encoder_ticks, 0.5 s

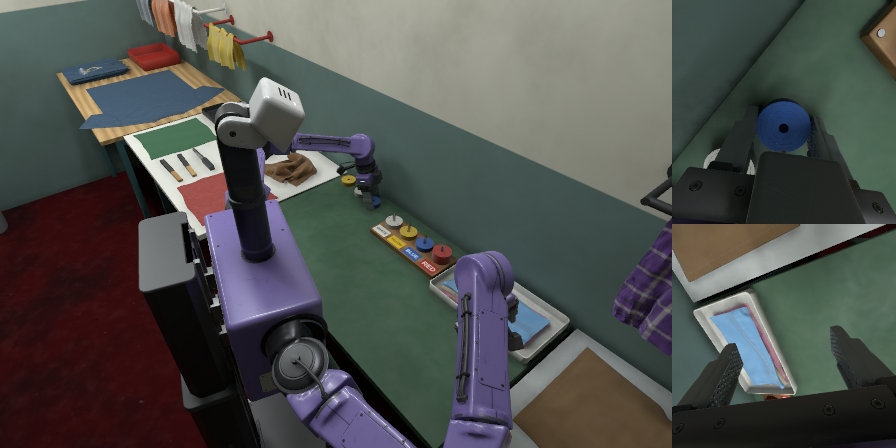R joints 107 74 97 127 -49 -109 -6, 442 -244 183, 33 9 -94, -94 -9 -34, 93. L joints 126 78 45 95 -54 -82 -7, 508 450 17, 15 -14 -98, -67 -74 0, 54. Torso joints 611. Base. Camera -2 -633 887, 25 73 -63, 94 -35 -3
3261,2885,3156,3498,1488,803,1983,93,3482,2934,2557,3124,1435,1112,1968,54,611,0,0,2048

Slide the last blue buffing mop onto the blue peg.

3261,2886,3156,3499,1488,803,1982,93,3549,2934,2573,3140,1483,1015,2030,53,611,0,0,2048
